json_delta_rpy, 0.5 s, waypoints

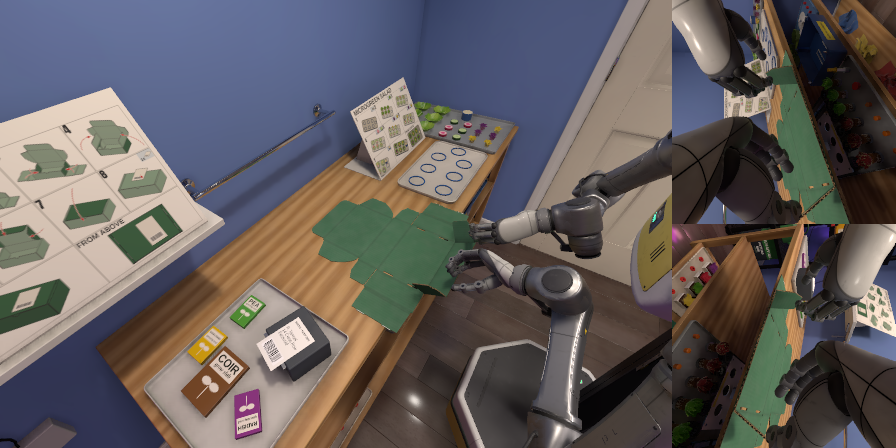R 407 -102 102, 70 -37 -62, 48 88 1, 33, tips 15 26 134, 24 75 136, 7 75 136, -12 75 131. L 405 104 104, 69 39 -61, -49 87 0, 32, tips 15 -27 134, 25 -75 135, 6 -75 135, -11 -75 131. Base. Camera 346 639 762, 46 -55 -69, -80 -60 -5

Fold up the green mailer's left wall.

{"right": {"position": {"x": 31.5, "y": 1.8, "z": 17.8}, "rotation": {"roll": 9.8, "pitch": 7.7, "yaw": -12.3}, "grip": 0.51, "thumb": {"thumb_x": -2.1, "thumb_y": -9.7, "thumb_z": 0.0}, "index": {"index_x": 0.0, "index_y": 10.4, "index_z": 0.0}, "middle": {"middle_x": 0.0, "middle_y": 10.9, "middle_z": 0.0}, "ring": {"ring_x": 0.0, "ring_y": 11.6, "ring_z": 0.0}}, "left": {"position": {"x": 20.9, "y": 30.8, "z": -1.0}, "rotation": {"roll": -12.5, "pitch": 3.8, "yaw": -6.1}, "grip": 0.36, "thumb": {"thumb_x": 0.0, "thumb_y": 3.0, "thumb_z": 0.0}, "index": {"index_x": -1.0, "index_y": -2.0, "index_z": 0.0}, "middle": {"middle_x": 0.0, "middle_y": -3.0, "middle_z": 1.0}, "ring": {"ring_x": 0.0, "ring_y": -3.0, "ring_z": 0.0}}, "base": {"forward": -0.1, "left": -0.2, "turn_left": 0.0}}
